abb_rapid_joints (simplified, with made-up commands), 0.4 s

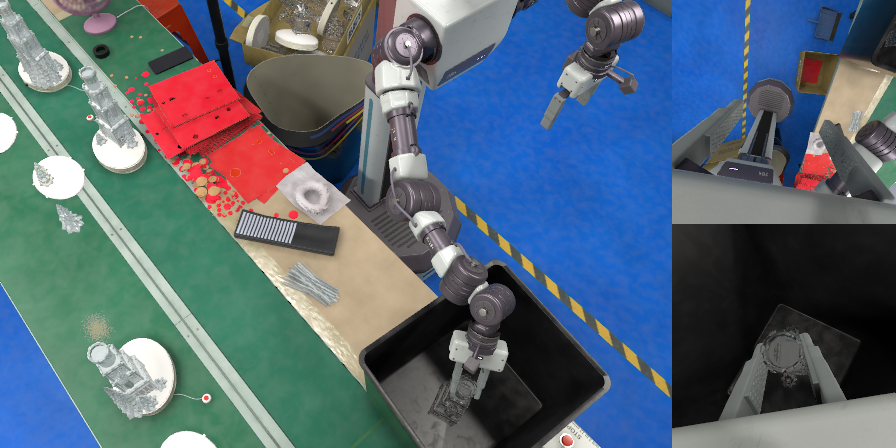R joints 60 30 -16 46 -20 -74 60, 740 -535 234, 39 -47 -79, -77 -64 0, 40. L joints 158 -9 -132 84 -36 71 -167, 443 -52 546, 0 0 -100, 0 -100 0, 104. Torso joints 762. Camera 772 -922 1436, -39 30 -87, 60 80 1
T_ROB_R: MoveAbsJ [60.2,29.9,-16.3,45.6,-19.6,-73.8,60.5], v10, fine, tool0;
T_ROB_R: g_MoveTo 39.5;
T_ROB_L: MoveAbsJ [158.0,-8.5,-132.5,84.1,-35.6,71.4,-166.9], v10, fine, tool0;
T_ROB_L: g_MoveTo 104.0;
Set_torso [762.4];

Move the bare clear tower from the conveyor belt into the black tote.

T_ROB_R: MoveAbsJ [59.9,30.0,-15.8,46.7,-19.9,-74.5,60.7], v20, fine, tool0;
T_ROB_R: g_MoveTo 34.1;
T_ROB_L: MoveAbsJ [158.0,-8.5,-132.4,84.1,-35.6,71.4,-166.9], v10, fine, tool0;
